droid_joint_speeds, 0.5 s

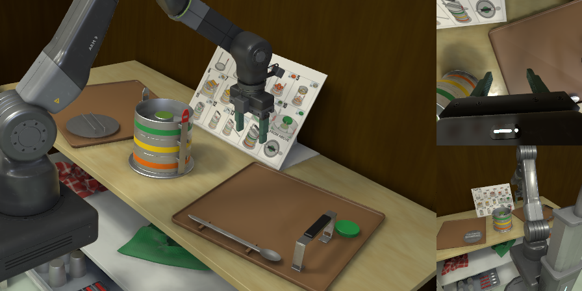R joints 11 40 81 2 49 -12, 597 -168 923, 17 0 -99, -2 -100 0, 71. Torso joints 434. Base. Camera -431 -1011 1552, 65 60 -46, 71 -69 10

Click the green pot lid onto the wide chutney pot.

[0.35, 0.36, -0.51, 0.01, 0.28, -0.36, 0.36, 0.000, 0.000, 0.000, 0.000]
